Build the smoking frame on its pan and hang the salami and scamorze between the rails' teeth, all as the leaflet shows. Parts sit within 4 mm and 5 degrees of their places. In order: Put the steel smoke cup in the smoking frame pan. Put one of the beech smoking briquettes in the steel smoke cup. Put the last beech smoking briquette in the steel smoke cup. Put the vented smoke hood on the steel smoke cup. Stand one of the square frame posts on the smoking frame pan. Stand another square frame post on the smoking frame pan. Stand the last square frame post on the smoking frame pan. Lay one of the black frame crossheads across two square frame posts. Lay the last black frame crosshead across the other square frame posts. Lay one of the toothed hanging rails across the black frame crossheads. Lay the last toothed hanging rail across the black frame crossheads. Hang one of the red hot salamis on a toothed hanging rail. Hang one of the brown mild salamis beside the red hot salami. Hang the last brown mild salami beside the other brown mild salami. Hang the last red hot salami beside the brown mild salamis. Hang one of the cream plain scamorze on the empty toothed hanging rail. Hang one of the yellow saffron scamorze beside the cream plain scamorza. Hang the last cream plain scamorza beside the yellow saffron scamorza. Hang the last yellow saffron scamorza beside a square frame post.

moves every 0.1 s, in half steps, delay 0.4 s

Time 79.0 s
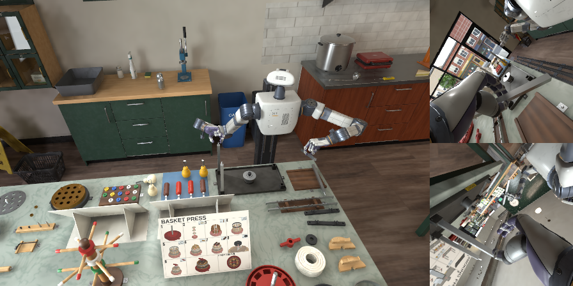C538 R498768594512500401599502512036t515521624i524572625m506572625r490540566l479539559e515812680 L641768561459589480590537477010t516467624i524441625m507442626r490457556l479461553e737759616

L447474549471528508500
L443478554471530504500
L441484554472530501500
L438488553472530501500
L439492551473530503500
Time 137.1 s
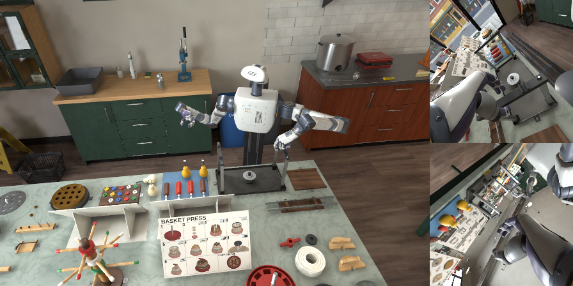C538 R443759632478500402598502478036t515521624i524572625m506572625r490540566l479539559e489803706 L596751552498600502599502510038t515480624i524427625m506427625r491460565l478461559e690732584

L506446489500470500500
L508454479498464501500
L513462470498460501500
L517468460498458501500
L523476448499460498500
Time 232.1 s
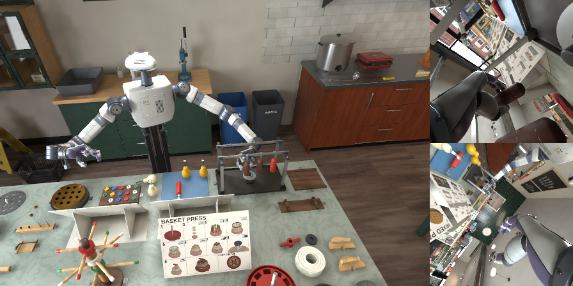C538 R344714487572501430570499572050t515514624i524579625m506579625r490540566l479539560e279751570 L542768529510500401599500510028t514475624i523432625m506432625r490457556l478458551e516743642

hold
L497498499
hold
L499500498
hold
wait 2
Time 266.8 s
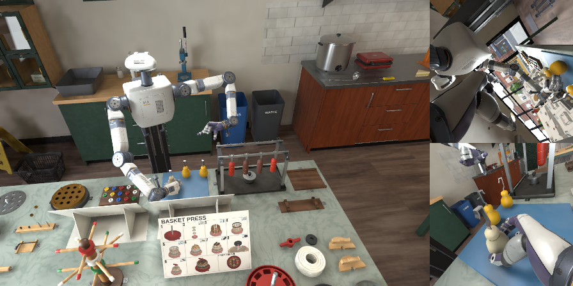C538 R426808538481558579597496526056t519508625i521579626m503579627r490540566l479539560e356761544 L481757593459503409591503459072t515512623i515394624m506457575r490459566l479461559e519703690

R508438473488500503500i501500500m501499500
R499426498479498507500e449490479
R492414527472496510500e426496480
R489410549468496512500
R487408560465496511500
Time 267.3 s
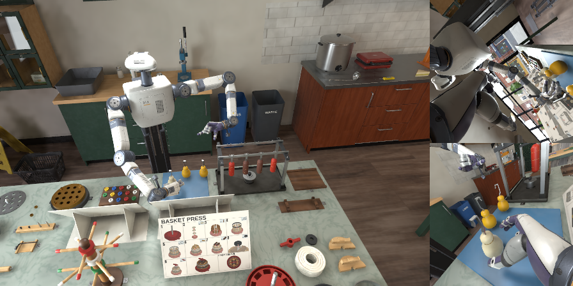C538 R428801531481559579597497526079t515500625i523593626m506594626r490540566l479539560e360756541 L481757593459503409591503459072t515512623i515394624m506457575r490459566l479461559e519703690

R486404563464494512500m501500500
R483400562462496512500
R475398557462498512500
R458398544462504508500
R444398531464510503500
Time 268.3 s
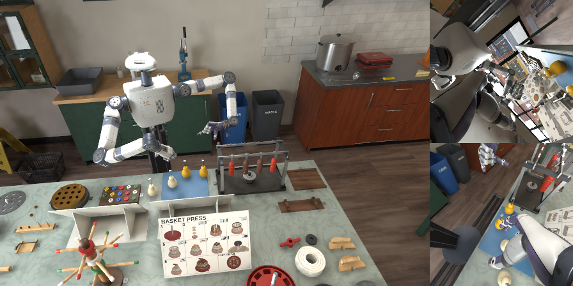C538 R417757549469589534595526517078t515500625i524593626m507593626r490540566l479539560e337745530 L481757594459503409591503459072t515512623i515394624m506457575r490459566l479461559e519703690

R402446460483530481500
R402452456487530480500
R403458453487530480500
R412464458487528481500
R425472463490526482500
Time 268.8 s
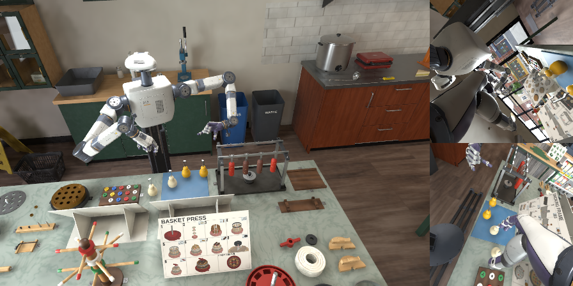C538 R394739543486597519598516489078t515500625i524593626m507593626r490540566l479539560e312734531 L481757593459503409591503459072t515512623i515394624m506457575r490459566l479461559e519703690

R435476465493522484500
R448482471494518487500e400352610
R462484477494512492500e428312604
R473486483495510493500
R477488482495512493500
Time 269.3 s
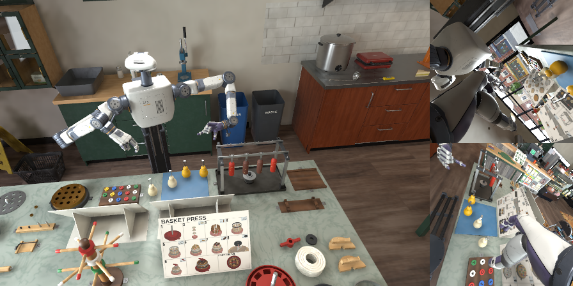C538 R374730532506599510594497466078t515500625i524593626m507593626r490540566l479539560e279722549 L481757594459503409591503459072t515512623i515394624m506457575r490459566l479461559e519703690

R474490481496512491500
R471490480497512493500
R464488477496514491500
R445478465493522488500
R428470451489530485500
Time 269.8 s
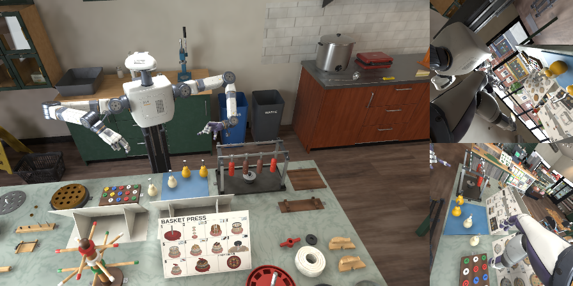C538 R366726527514599504589489456078t515500625i524593626m507593626r490540566l479539560e264688571 L481757594459503409591503459072t515512623i515394624m506457575r490459566l479461559e519703690

R421466441486536484500
R427468438488538488500
R438472433490538491500
R449474428491540495500e516450517
R465476426493542499500e536420497
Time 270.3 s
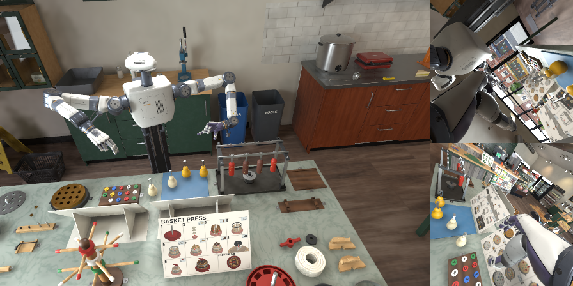C538 R354721518524597495578477442078t515500625i524593626m507593626r490540566l479539560e261679586 L481757594459503409591503459072t515512623i515394624m506457575r490459566l479461559e519703690

R483480427495542504500e557392481
R507486431499538512500e576384460
R523490438502534514500e581398445
R529494448502528514500e565434443
R522498460502522510500e538470453
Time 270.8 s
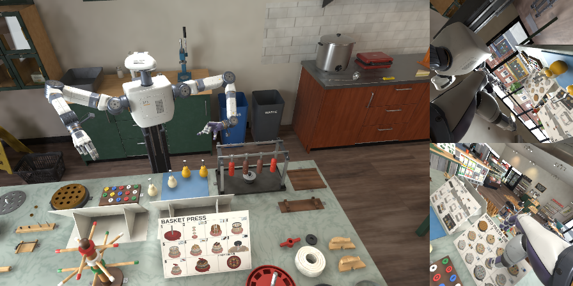C538 R340715501525595479554468422078t515500625i524593626m507593626r490540566l479539560e264669594 L481757593459503409591503459072t515512623i515394624m506457575r490459566l479461559e519703690

R510498478500514504500e517492473
hold
hold
hold
hold
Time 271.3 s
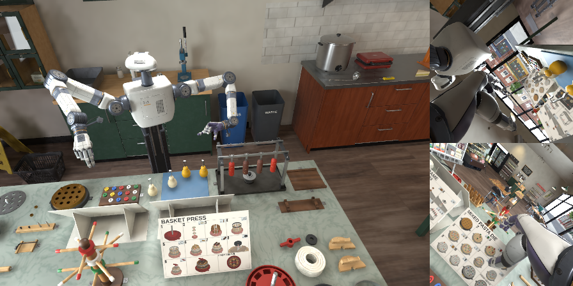C538 R345713488509597476536474410078t515500625i524593626m507593626r490540566l479539560e279649583 L482757593459503409591503459072t515512623i515394624m506457575r490459566l479461559e519703690

hold
hold
R499502498
hold
hold
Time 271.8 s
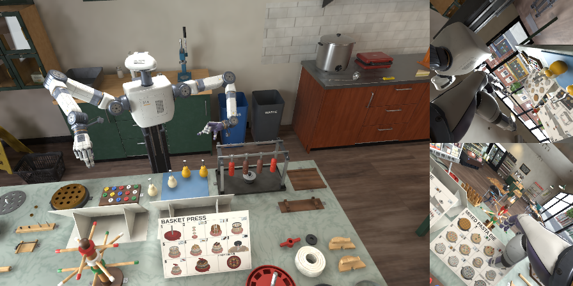C538 R344713487509596475535474410078t515500625i524593626m507593626r490540566l479539560e279649581 L481757593459503409591503459072t515512623i515394624m506457575r490459566l479461559e519703690

hold
R500498500 L500498500
R501488502e501488502 L500488500e498492501
R500474500e501472502 L500474500e500478500
R500458500e501458502 L500458500e500462500
R500446500e499454503 L500448500e498450501
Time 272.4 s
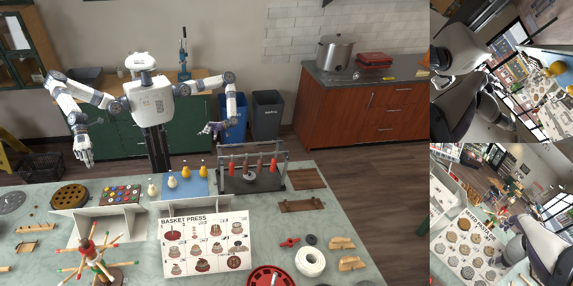C538 R344713487509596475535474410078t515500625i524593626m507593626r490540566l479539560e279649581 L481757593459503409591503459072t515512623i515394624m506457575r490459566l479461559e519703690

R500444500e499454503 L500446500e499448503
R500446500e499454503 L500448500e500450500
R500454500e500454500 L500452500e500454500
R500456500e500454500 L500456500e500456500
R500458500e500454500 L500456500e500456500
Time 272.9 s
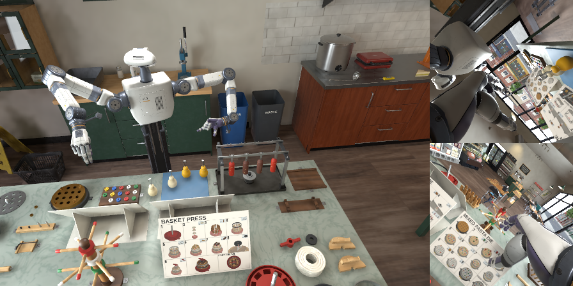C538 R345704487509596475535474410078t515500625i524593626m507593626r490540566l479539560e280643582 L481748593459503409591503459072t515512623i515394624m506457575r490459566l479461559e519696690

R500454500e500454500 L500456500e500456500
R500456500e500454500 L500456500e500456500
R500458500e499454498 L500460500e501458497
R500472500e500460496 L500470500e503466497
R500486500
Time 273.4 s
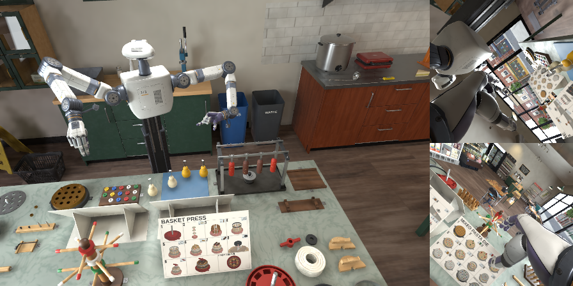C538 R344692487509596475535474410078t515500625i524593626m507593626r490540566l479539560e279631582 L481737593459503409591503459072t515512623i515394624m506457575r490459566l479461559e519684690

hold
hold
hold
hold
L497500497499502498500t500498501i500501501
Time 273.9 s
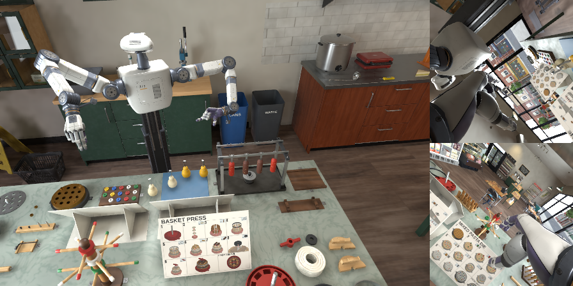C538 R344685487509596475535474410078t515500625i524593626m507593626r490540566l479539560e279622581 L481730593459503409591503459072t515512623i515394624m506457575r490459566l479461559e519676690

L476504480497508493500t500483502i500512502
L452508460496514486500i500512502
L430510439495522478500t500488500i500514501
L420512428495526474500t500492499i500512500
L414514424495528469500t500489500i500510500
L414514424495528469500t500487500i500510500
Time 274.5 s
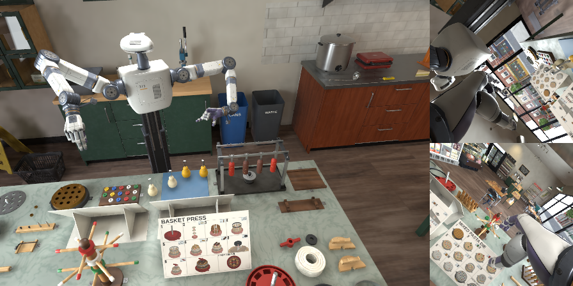C538 R344685487509596475535474410078t515500625i524593626m507593626r490540566l479539560e279622581 L480730592457503410590501457064t515507624i515399625m506457575r490459566l479461559e519677689

L415514426493528470500t500489500i500511500
L416514428493528470500t500491500i500512500e498564387
L420514432495528469500t500500499i500504499
L423514433495528469500t501490498i501511498m500500498r500500498l500500499
L424516437495528469500t500497500i500503500m500500499r500501500l500500501
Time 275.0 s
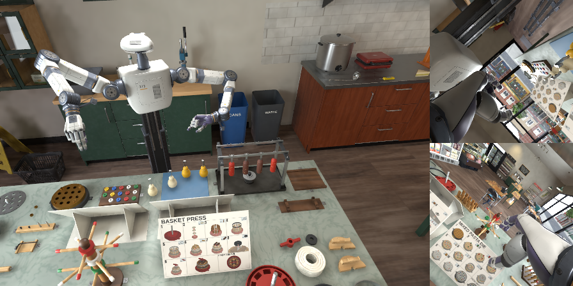C538 R344685487509597475535474410078t515500625i524593626m507593626r490540566l479539560e280622581 L460733576441510420577480440033t515486625i515419626m506457575r490459566l479461559e521698676

L428516440495526469500m500500501r500500501l500500501
L432516445495526469500t500496499i500505499m500499500r499500500l501500500
L435518446495526469500t499500500i500499500m500500501r499500500l501500500
L438518449497528469500t500501500
L440518452497528469500
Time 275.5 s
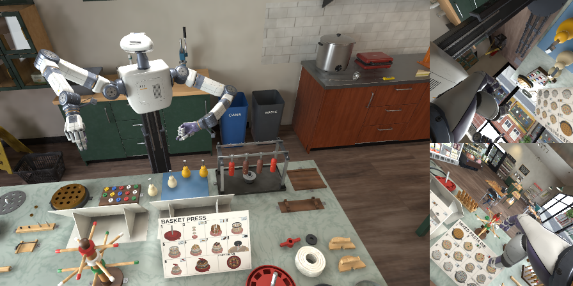C538 R344685487509597475535474410078t515500625i524593626m507593626r490540566l479539560e280622581 L440737560427523436553460425014t516474624i516433625m506457573r490460565l478461559e519711646

L446518456497526469500
L448520462495526469500
L455520467495526469500
L459520472496526467500
L465520476496524467500
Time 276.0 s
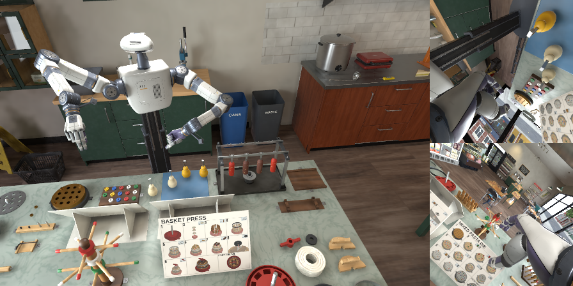C538 R344685487509597475535474410078t515500625i524593626m507593626r490540566l479539560e280622581 L424742548422541452523448418016t515475624i516431625m506457575r490460566l479461560e510711617

L470522481496524467500
L475524483497526469500
L478524485497526469500
L484522488497526469500
L486522489495528469500
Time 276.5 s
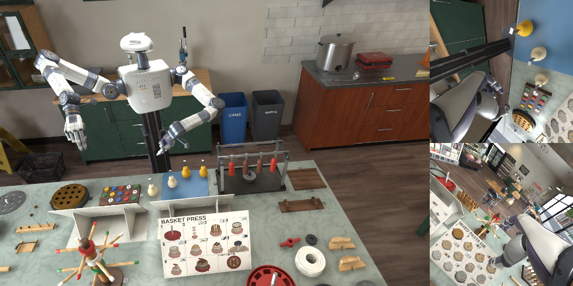C538 R344685487509597475535474410078t515500625i524593626m507593626r490540566l479539560e280622581 L413748540427560467490443418016t515475624i516431625m506457575r490460566l479461560e497705597

L492522491495528469500
L494522492495528469500
L501520493497528469500
L505520496498528470500
L510520498498530470500
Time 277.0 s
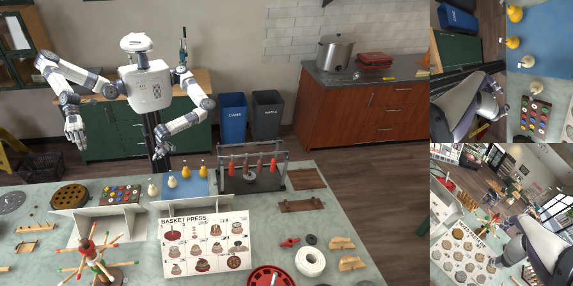C538 R344685487509597475535474410078t515500625i524593626m507593626r490540566l479539560e280622581 L409755537439577481458448426016t515475624i516431625m506457575r490460566l479461560e484699584

L513520501497530473500e465502485
L519520503497530473500e474508492
L521520504499530472500e478508494
L526518504499532472500e481510495
L528518505499532472500e487514499
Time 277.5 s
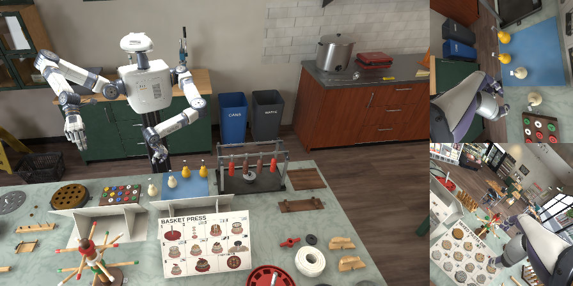C538 R344685487509597475535474410078t515500625i524593626m507593626r490540566l479539560e280622581 L410760536457590491429460441016t515475624i516431625m506457575r490460566l479461560e473694577

L529520507497532473500e493524505
L529518507497530473500e493520503
L530520509498530475500e495520504
L527520508498528475500e495520504
L522530506499524478500e495532509
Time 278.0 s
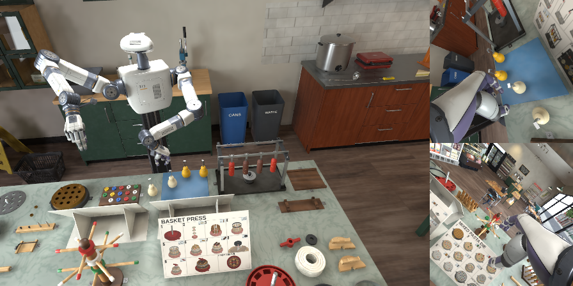C538 R344685487509596475535474410078t515500625i524593626m507593626r490540566l479539560e280622581 L416765537477597499410478464016t515475624i516431625m506457575r490460566l479461560e468697576

L515534504500516485500e494540511
L507526501e498528510
L503512501499502498500e500512504
L500502500e501502502
hold
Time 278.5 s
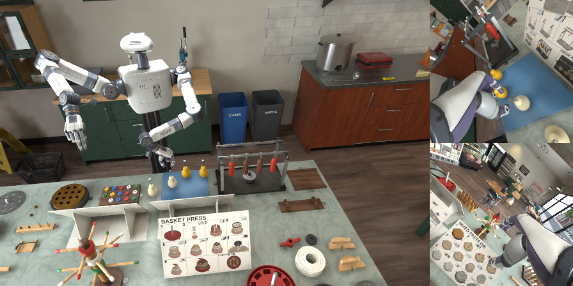C538 R344685487509597476535474410078t515500625i524593626m507593626r490540566l479539560e280622581 L424771539497600500401497487016t515475624i516431625m506457575r490460566l479461560e467702577

hold
hold
L503518501e499520507
L503534501e497536514
L503542503e494538516
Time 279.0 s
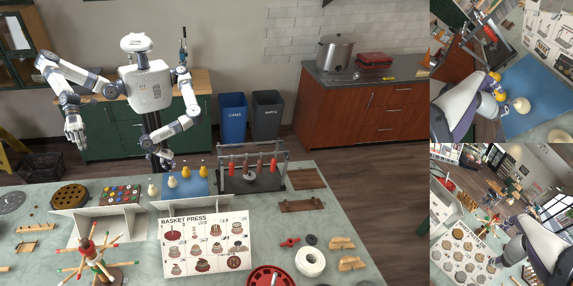C538 R344685487509596475535474410078t515500625i524593626m507593626r490540566l479539560e280622581 L425774539500600500400500490016t515475624i516431625m506457575r490460566l479461560e466706579

L503534501
L500520500
L500508500
hold
hold
Lt500489500i500511500
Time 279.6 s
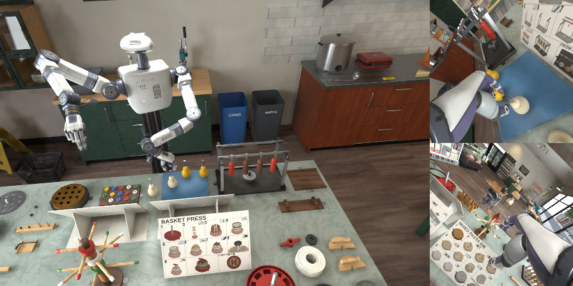C538 R345685487509596475535474410078t515500625i524593626m507593626r490540566l479539560e280622581 L426780539500600500400500490016t515475624i516431625m506457575r490460566l479461560e465712581

L500500500t500497500i500503500m500500499
Lt500498501i500503500
Lt500497500i500505500
Lt500496500i500505500
Lt500495500i500504500m500500501
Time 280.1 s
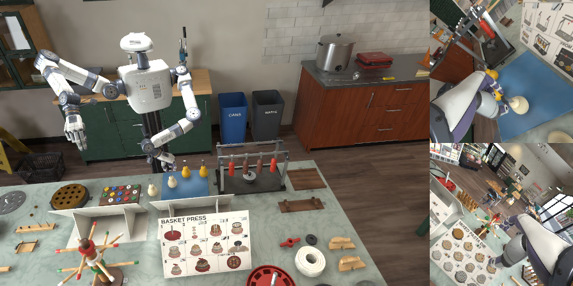C538 R344685487509597475535474410078t515500625i524593626m507593626r490540566l479539560e280622581 L426782539500600500400500490009t515470624i515436626m506457575r490460566l479461560e465712581

Lt500495498i501505498m500499500
Lt501489497i502511496m500500497r500500497l500500498
Lt501487496i502514495
Lt501486495i502514495m500500497r501500497l501500497
Lt501486495m500500497r500500497
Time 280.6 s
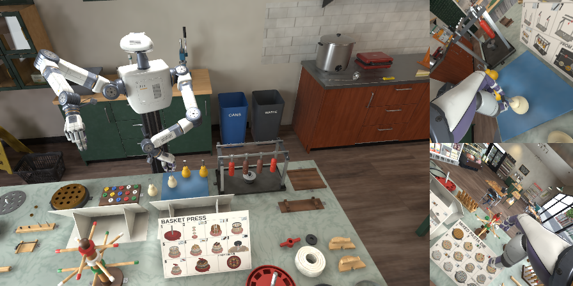C538 R344685487509596475535474410078t515500625i524593626m507593626r490540566l479539560e279622581 L425782539500600500400500490004t515468625i515440626m506457574r490460566l479461560e465712581

Lt501485495i502514495m500500497l501499498
Lm500500497r500500497l500500498
hold
Lm500500497r500499497l500500498
hold
L500484500m500500497r500499498l501499498
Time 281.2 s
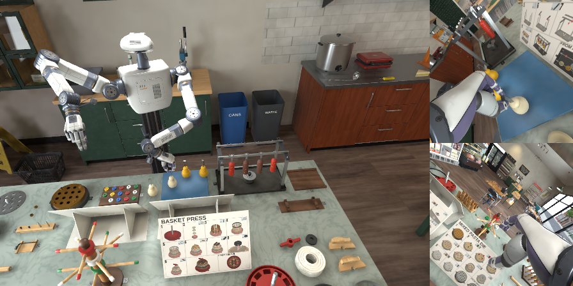C538 R344685487509596475535474410078t515500625i524593626m507593626r490540566l479539560e280622581 L426782539500600500400500490002t515466624i516442625m507456569r490460561l479461556e465712581

L503456497499500503500
L514438483495498509500
L532438464490494517500t502485496m500499498r500499499l500499499e552442495
L547452449486490528500e568430501
L557464440484488533500e573442512
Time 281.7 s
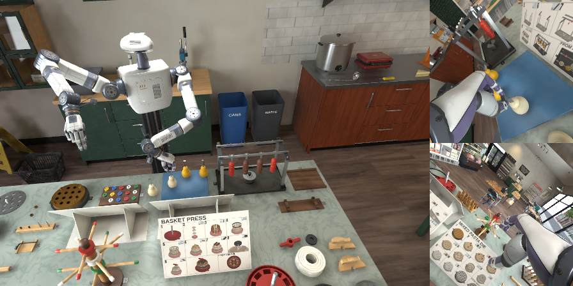C538 R344685487509596475535474410078t515500625i524593626m507593626r490540566l479539560e280622581 L425781540500600500400500490002t515466624i516442625m507456565r490459558l479460553e465712581

L558474438483488536500t502487495i502514495r499499499l500499499
L558478438483488536500t502488496i502512496
L558478438481488537500t502489496i502511496r499499499
L557478440481488537500r500499500
L557478440481488537500
